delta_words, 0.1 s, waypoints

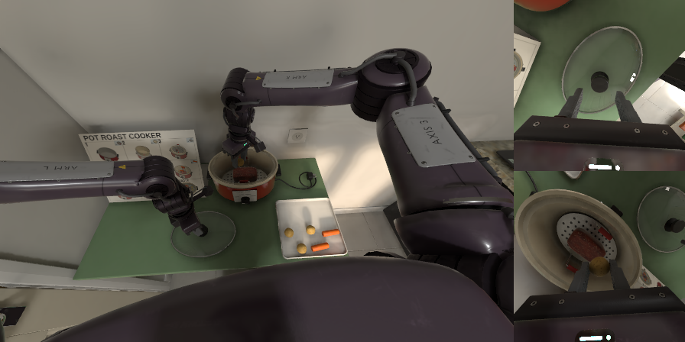R -65 494 403, -9 100 0, -64 -6 -77, 34. L -212 591 198, 0 100 0, 55 0 -84, 56. Base. Head -12 54. Camera 696, 0 81 59, 100 0 0

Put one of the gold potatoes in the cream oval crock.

R left 49 down 12 away 30 cw 2 tipleft 1 close 5 L left 1 tipaway 0 B500500500 E501500
